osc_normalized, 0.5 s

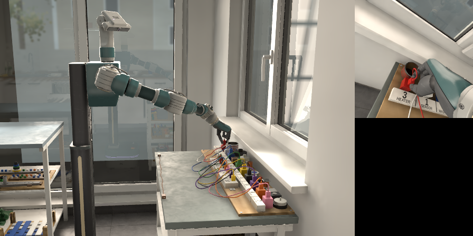R 694 117 875, 7 13 -99, 99 -14 5, 2, tips 10 35 124, 16 60 125, 7 45 63, -10 43 56, -22 42 51. Base. Camera 184 -1891 1434, 11 97 -20, 99 -12 1

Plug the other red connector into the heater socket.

[0.013, -0.004, 0.032, 0.000, 0.000, 0.000, 1.00, -0.004, -0.027, 0.017, -0.007, 0.025, 0.024, 0.000, 0.000, 0.000, 0.000, 0.000, 0.000, 0.000, 0.000, 0.000, 0.000, 0.000, 0.000]
